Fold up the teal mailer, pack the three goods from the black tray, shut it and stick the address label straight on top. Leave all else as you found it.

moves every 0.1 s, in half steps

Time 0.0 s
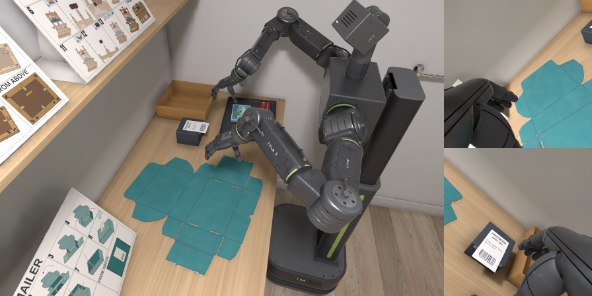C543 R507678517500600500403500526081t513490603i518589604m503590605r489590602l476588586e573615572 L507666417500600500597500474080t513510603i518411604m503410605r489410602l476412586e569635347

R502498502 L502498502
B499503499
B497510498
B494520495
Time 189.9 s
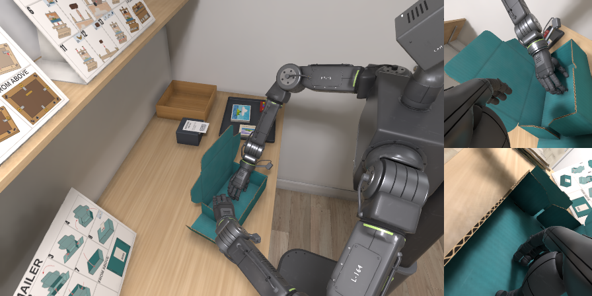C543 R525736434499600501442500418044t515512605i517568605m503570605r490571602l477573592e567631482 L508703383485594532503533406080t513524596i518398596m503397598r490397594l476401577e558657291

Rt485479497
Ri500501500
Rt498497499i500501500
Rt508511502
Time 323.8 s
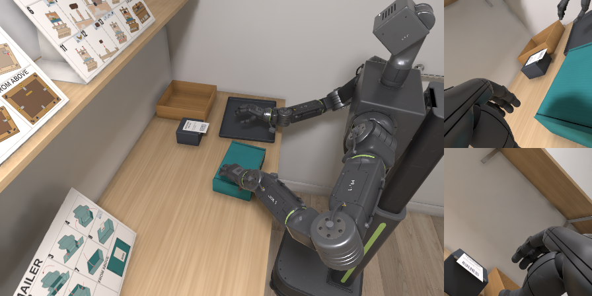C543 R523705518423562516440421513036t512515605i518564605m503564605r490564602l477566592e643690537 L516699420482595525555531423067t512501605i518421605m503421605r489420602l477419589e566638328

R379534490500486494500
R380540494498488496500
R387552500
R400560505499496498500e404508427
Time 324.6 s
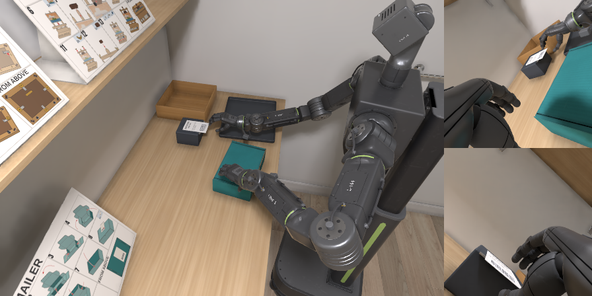C543 R496718518424564511437423509036t512515605i518564605m503564605r490564602l477566592e617693522 L516699420482595525555531423067t512501605i518421605m503421605r489420602l477419589e566638328

hold
hold
R478506505t500505500i500495500m500495500r500495500l500496500
R457512511
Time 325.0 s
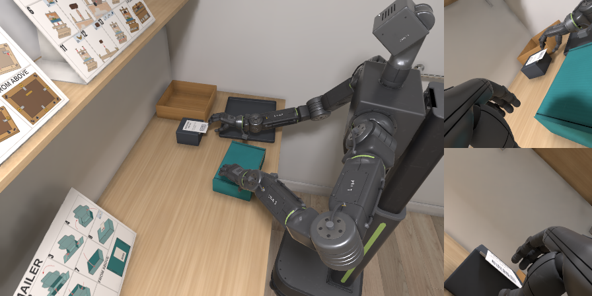C543 R494719519424564511437423509032t512517605i518562605m503562605r490562602l477564592e616693522 L516699420482595525556531423067t512501605i518421605m503421605r489420602l477419589e566638328

R447512513t500505500i500495500m500495500r500495500l500496500
R454508510t500505500i500495500m500495500r500495500l500496500
R473502507t500504500i500495500m500495500r500495500l500495500
Rt500504500i500495500m500495500r500495500l500495500
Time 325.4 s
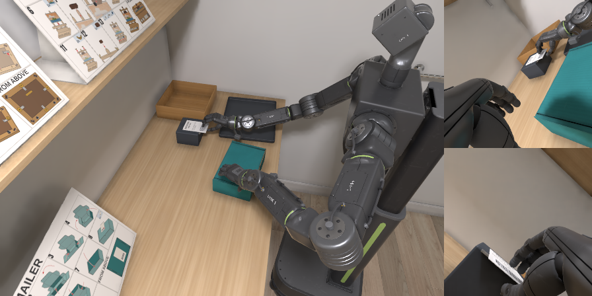C543 R486720520424564511437423509021t513523605i518555605m503556605r490556602l477559592e606688519 L516699420482595525555531423067t512501605i518421605m503421605r489420602l477419589e566638328

Rt500504500i500495500m500494500r500495500l500495500
Rt500504500i500495500m500495500r500495500l500495500
Rt500505500i500495500m500494500r500495500l500495500
Rt500505500i500495500m500494500r500495500l500495500
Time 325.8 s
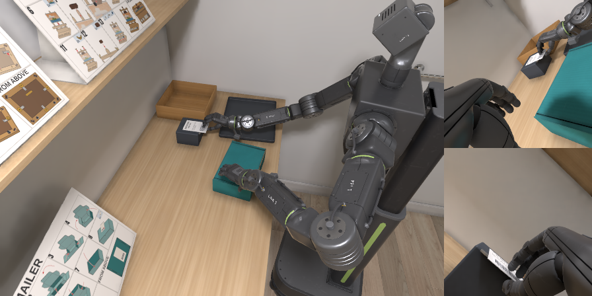C543 R486720520424564511437423509010t513527605i518550605m503549606r490550602l477553592e605688519 L516699420482595525555531423067t512501605i518421605m503421605r489420602l477419589e566638328

Rt500505500i500495500m500494500r500495500l500495500
Rt500505500i500495500m500494500r500494500l500494500
Rt500501500i500494500m500499499r500494500l500494500
Rt500505498i499498499m500497498r500494500l500493500
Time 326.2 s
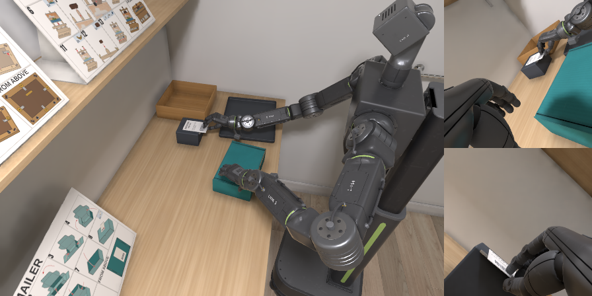C543 R486720520424564511437423509005t513529605i518545606m503547606r490543603l477546592e605688519 L516699420482595525555531423067t512501605i518421605m503421605r489420602l477419589e566638328

Rt501512495i499496497m501495497
Rt502519493i499493496m501495498r500497498
Rt502520492i500493495r500496498
Rm500495498l500499500
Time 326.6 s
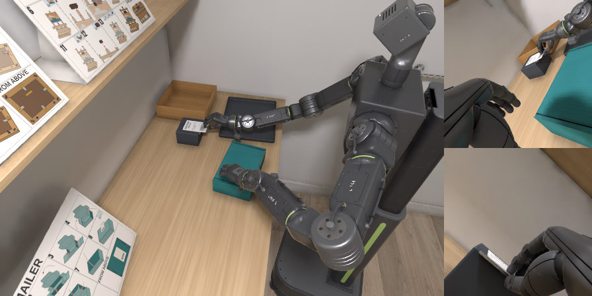C543 R486720520424564511437423509000t513533604i518544604m504546605r489543603l477542592e605688519 L516699420482595525555531423067t512501605i518421605m503421605r489420602l477419589e566638328

Rt502516494i499492497m500494498r501495498
Ri499493497r501494497
R501500502 Lt500495500i500505500m500506500r500506500l500504502
R501494502 Lt500490500i500511500m500511500r500511500l500509502
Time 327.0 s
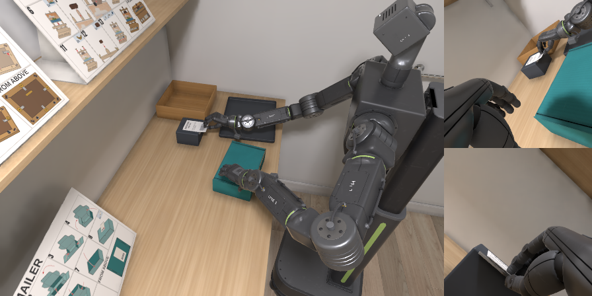C543 R486719520424564511437423509000t513533604i518544604m504545606r489543603l477541592e605688520 L516699420482595525555531423063t512499605i518423605m503424605r489423602l477421590e566638328

R501486502 Lt500489500i500512500m500512500r500512500l500510502
R498476501 Lt500489500i500511500m500511500r500512500
R496468502e502498504 Lt500491500i500505500m500505500r500505500l500505500
R496460502 Lt500497500i500504500m500504500r500504500l500505500
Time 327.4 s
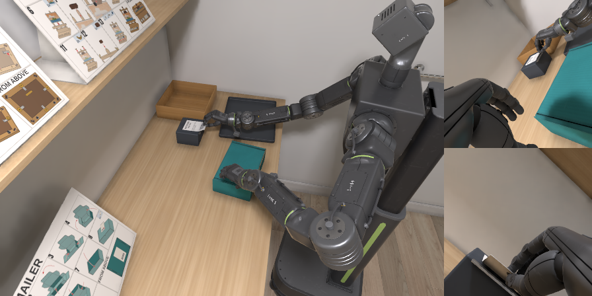C543 R485716521424564511436423509000t513535603i518543604m504544605r489540601l477541592e606688519 L516699420482595525555531423038t512486605i518435605m503435605r489435602l477431592e566638328

R494454502 Lt500497500l500505500
R490452502t501512495i499492497r501500500 Li500503500
R486446502 Lt501490498i500506499m500503499
R482442503 Lt500499500i500501500m500501500
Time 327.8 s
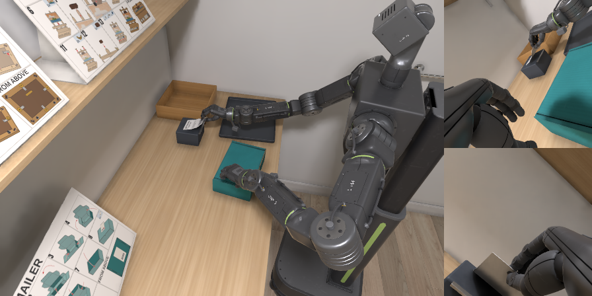C543 R483707521424564511437423509000t513536603i517544605m504544605r490539601l477541592e605686522 L516699420482595525555531423030t513482604i518440605m503438605r489436602l477435592e566638328

R481438506 Li500499500m500499500
R483432505i500491496m500495497l500499500 Lm500499500
R506440489501500502500 Lm500499500
R543460463500502506500
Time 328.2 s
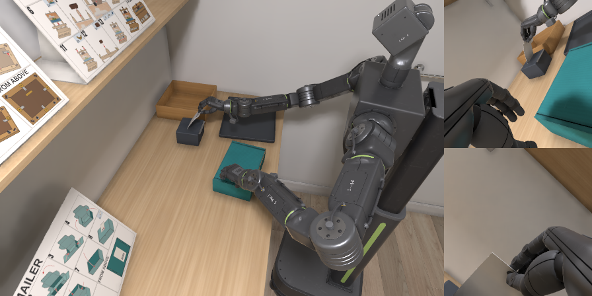C543 R481697520424564511437423509000t513536603i517544605m503544605r490539601l477541592e603681527 L516699420482595525555531423034t512484605i518438605m503437605r489436602l477435592e566638328

R577480435502504510500e556532514 L504498500
R593490422503506512500e565546501
R598494418503506512500e565548490
R598496418501508513500e565550479
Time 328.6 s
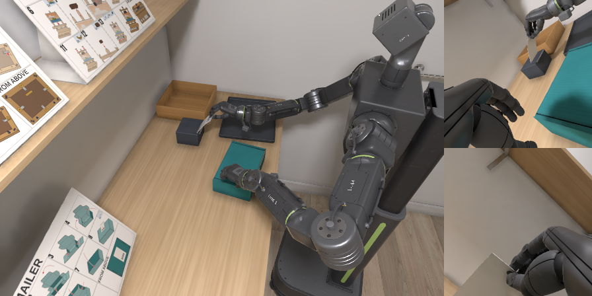C543 R496695507420559515442419510000t513536603i518544605m503544605r490539601l477540592e613687529 L516699420482595525555531423034t512484605i518438605m503437605r489436602l477435592e566638328

R598496418502508514500e563548474
R598496418502508514500e560544468
R597496416502506514500
R597496416502506514500
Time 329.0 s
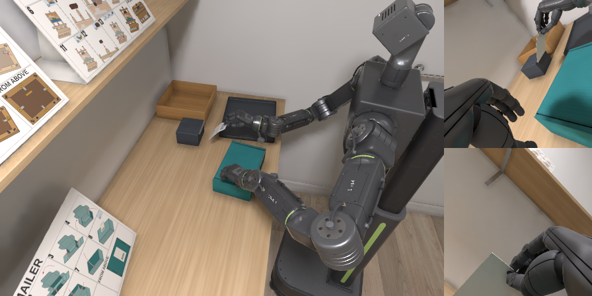C543 R512695493417553519449415511000t513536603i518544605m503544605r490539601l477540592e623695524 L516699420482595525555531423034t512484605i518438605m503437605r489436602l477435592e566638328

R596498414504506514500 L499502509496508500500
R594498413504508514500e551534451 L491506521490522498500
R588502409504508514500e542530445 L484508535485534495500
R579508404501508513500e535526440 L480508545482540494500
